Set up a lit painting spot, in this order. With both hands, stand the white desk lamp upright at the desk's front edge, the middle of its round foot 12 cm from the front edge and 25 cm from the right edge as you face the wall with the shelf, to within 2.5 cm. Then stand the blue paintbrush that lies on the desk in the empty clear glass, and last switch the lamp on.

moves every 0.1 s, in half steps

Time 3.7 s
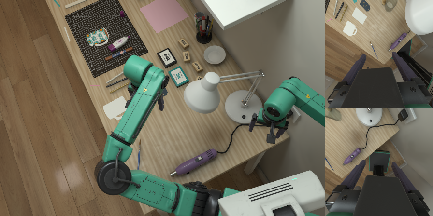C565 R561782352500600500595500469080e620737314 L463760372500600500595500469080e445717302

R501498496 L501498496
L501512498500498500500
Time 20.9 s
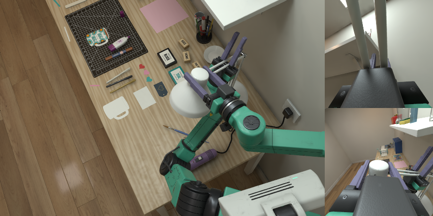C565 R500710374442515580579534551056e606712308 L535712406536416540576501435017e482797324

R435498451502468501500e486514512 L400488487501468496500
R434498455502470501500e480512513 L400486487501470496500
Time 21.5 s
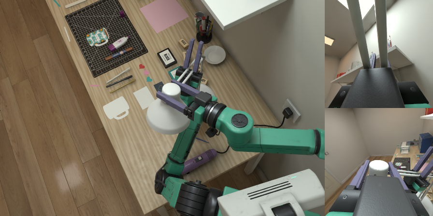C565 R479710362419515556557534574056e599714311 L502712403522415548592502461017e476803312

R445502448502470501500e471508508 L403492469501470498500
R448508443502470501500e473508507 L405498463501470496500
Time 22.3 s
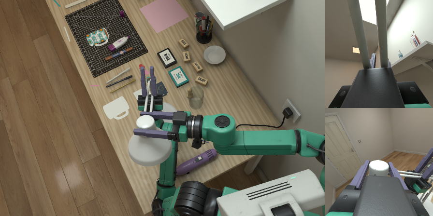C565 R460719340402513516519534592056e591722316 L465721387501415553600502501017e475806288

R487548431500462500500e485520508 L436540433501470496500
R491550431500462500500e484516506 L441540432503470497500
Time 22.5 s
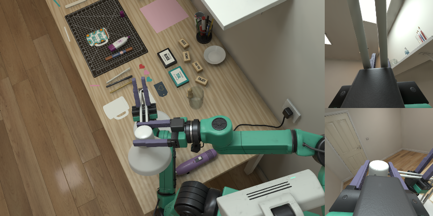C565 R458726332401512500504535594056e590725317 L456728379494415553599502516017e477807280

R496552436501464502500e482516505 L449542433504472495500
R499552441499466502500e480514503 L456544439502474494500
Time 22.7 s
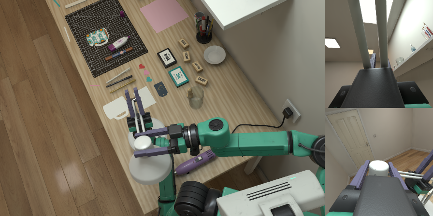C565 R457732326401512487492534594056e589727318 L450734372488415551596502526017e480806274

R502550451500472500500 L465542448502480494500
R503546461500478500500 L477538460501484496500
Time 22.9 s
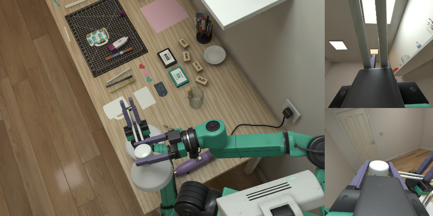C565 R456737321403511477482535592055e588729318 L446739367483415549594502535017e483806270

R504538474500486500500 L488532476
R505532485501492498500 L498524487499498496500
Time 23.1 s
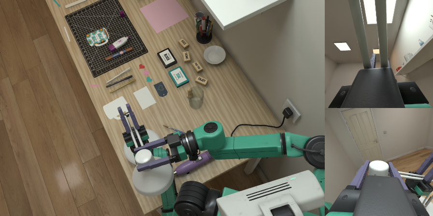C565 R456741319404511473478535591055e587732319 L444743365481414548592502539017e484806267

R505526489 L504518495
R505520491500496500500 L506514495
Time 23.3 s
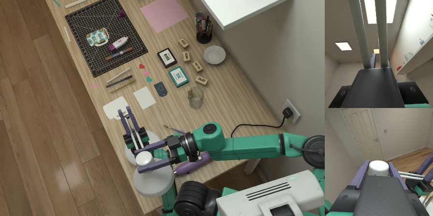C565 R456745318405512472478534591055e587733319 L443747364480414548592501539017e485806267

R505516491 L505510497
R505514491 L503506497
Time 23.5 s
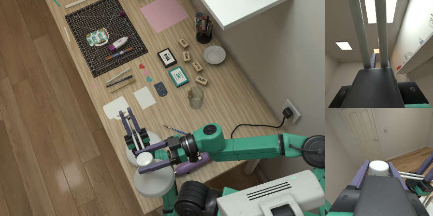C565 R456747318405512472478535591055e587735319 L443750364480415548592501539017e485806267

R505510491 L503502497
R504508493 L504500499499502498500
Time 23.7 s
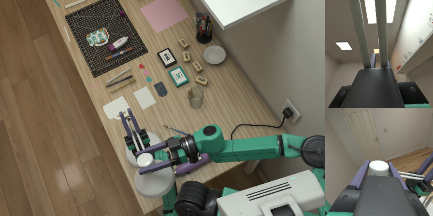C565 R456749318405512472477534591055e587736320 L443751364480414548592501539017e485805267

R504506493 L504498499
R505502491 L505494497
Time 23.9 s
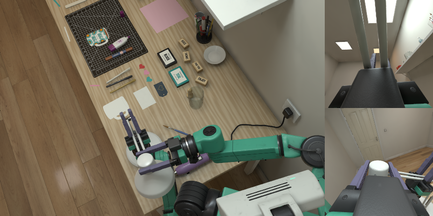C565 R456750319405512472478535591055e587737320 L443752364480414548592501539017e485806267

L503492497
R502498492
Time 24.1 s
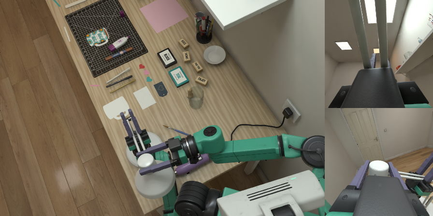C565 R456750318405512472478534591055e587737320 L444752364480414548592501539017e485805267

hold
hold
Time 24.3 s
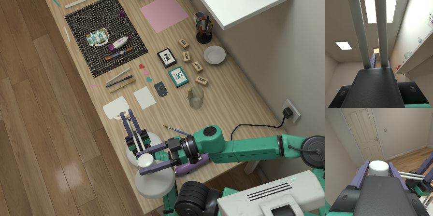C565 R456750318405512472478534591055e586737320 L444752364480414548592501539017e485805267

R502500492499498502525 L503496497499502498540
L503496497499502498540
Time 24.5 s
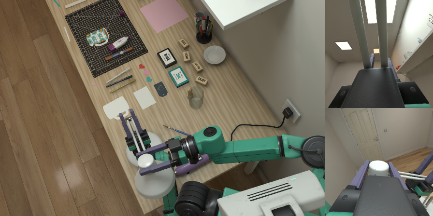C565 R456750318405512472478534591055e587737320 L444752364480414548592501539026e485805266

R502500494 L501496498499500498540
L498496499498500499524
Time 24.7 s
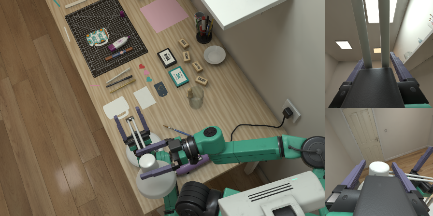C565 R457750318405511472477534591080e586738320 L444752364480415548592500539066e485806266

hold
R501498496500498500500 L499496498
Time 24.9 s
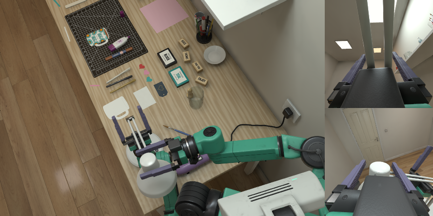C565 R456751318405511471477534591080e586738320 L444752364480415548592500538080e485805266

R503498497 L499500496
R505496497 L503520490
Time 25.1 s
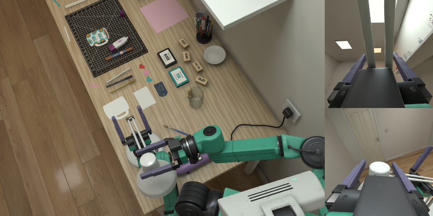C565 R457750318405511471476535591080e586737320 L444753363480415548592500539080e485805266

R509496498 L506548485496502499500e496490480
R516494503501500498500 L515580479490506497500
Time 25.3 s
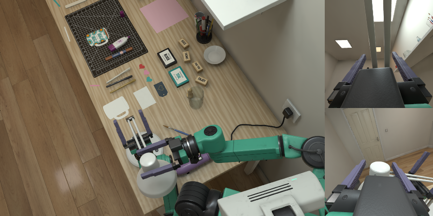C565 R457750318405511471476535591080e587737320 L445759362479416550593500537080e485804264

R521492506503500497500 L521602479484510497500
R525492507505500497500 L527620485472518496500
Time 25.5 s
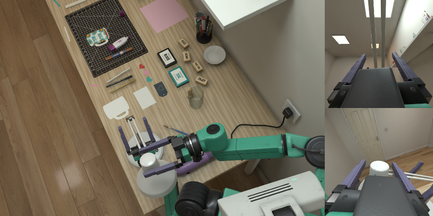C565 R460749319405513471477534591080e588735320 L447771360481420557594501533080e485802260

R527492508507500496500 L531630493461524492500
R531494509510498495500 L538636505448528491500
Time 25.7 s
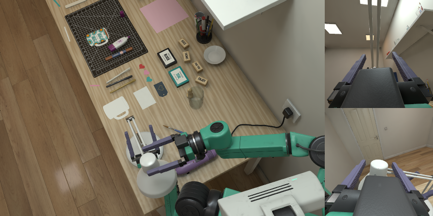C565 R462749320405514471477532592080e590733319 L450782360483428567596502527080e485799255

R534494512513498491500 L543636517436532491500
R537494515515498490500 L546628526427530493500e463450458
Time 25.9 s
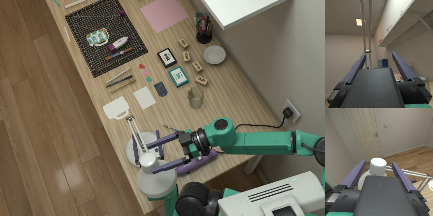C565 R466748322406520472478527594080e593729318 L455800362492451587599504512080e482795250

R539494516519498487500 L549618531422528496500
R539496518519498485500 L549604538421522497500
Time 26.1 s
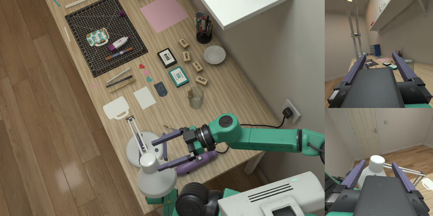C565 R470748324407526473478522595080e595723316 L460812366500477597600504501080e478790246

R540498518522498483500 L547592539423516500500
R540500520524498484500 L543576538428512504500
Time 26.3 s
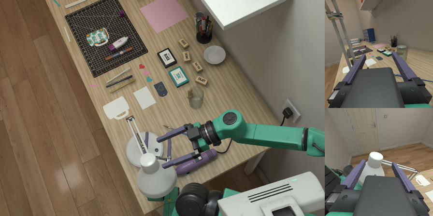C565 R475748327409534475479515597080e596718313 L465822370505504600600504495080e477788245

R540502518524498484500 L540560535435506508493
R538502520524498484500 L535548531441500510500
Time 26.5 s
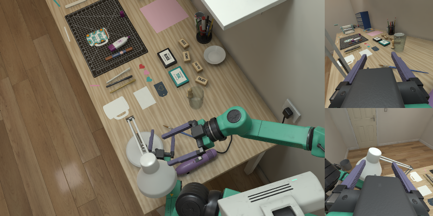C565 R479749329412541477479508597080e597713311 L469828374506527596600505492073e477790246

R538500520524496484500 L533542529443496508490
R542502521526496483500 L531534528447492509500
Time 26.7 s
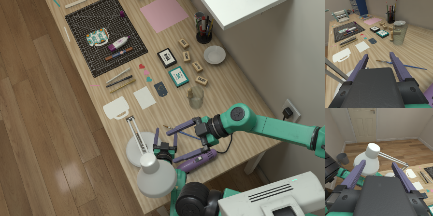C565 R482749331414546479478503598080e598710308 L472831377504541591600506493065e481795250

R543504523527498481500 L527530527449486510491
R546504526529498479500 L526524524449478510500
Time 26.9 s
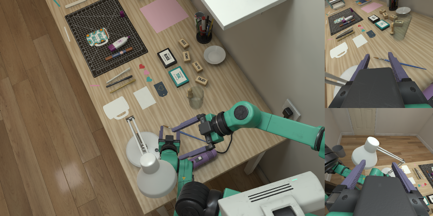C565 R486749333417554484477495597080e598706305 L475835380498557582600509496056e486802258

R552504530532498478500 L523518519449470510490
R559506534537496475500 L522512517450460508500
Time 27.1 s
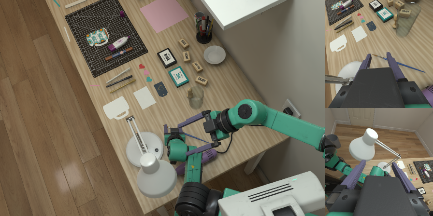C565 R493750338423564492475483595080e598703301 L478837383485573566599514507046e491807269

R563508535540496472500 L523508513451448504490
R565508540540496472500 L521504506457436498500
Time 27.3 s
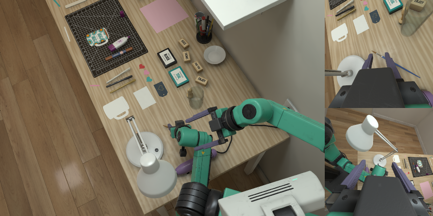C565 R500751342430572501472471592080e599699297 L480838385473583549595517525036e497811283

R567508541537498473500 L520500497463428491500
R565508540534498477500 L517500492472426481500
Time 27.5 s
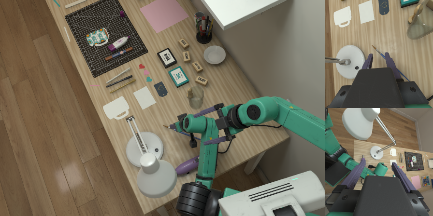C565 R507752347437577510468462587080e599696293 L482838385466589530586517548036e504810296

R560508537532498478500e516494488 L515502490480426475500
R553508532527498479500e520502497 L514506489487432473500
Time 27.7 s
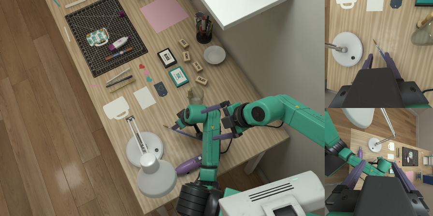C565 R513753351443580518464455582080e601696292 L483839384469594515572513568036e510808305

R549506531522498483500e519502499 L511508491493440473497
R544506528519498487500e516502501 L509508492499452475497
